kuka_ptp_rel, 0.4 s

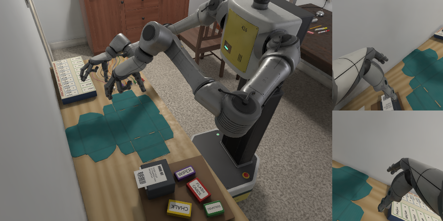R joints 31 45 -34 101 26 -44 48, 753 -246 170, 34 28 -90, 92 9 38, 104, tips 9 -10 133, 26 112 135, 6 113 135, -11 43 72. L joints 73 51 -55 118 55 -94 75, 663 129 360, 0 0 -100, -100 0 0, 104, tips 9 10 133, 26 -112 135, 6 -113 135, -11 -44 72. Torso joints 757. Base. Camera 778 806 911, -27 -67 -69, -94 35 3

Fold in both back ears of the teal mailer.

R: PTP_REL {A1 0.60, A2 -0.05, A3 -0.71, A4 -0.73, A5 3.64, A6 -2.32, A7 4.41}
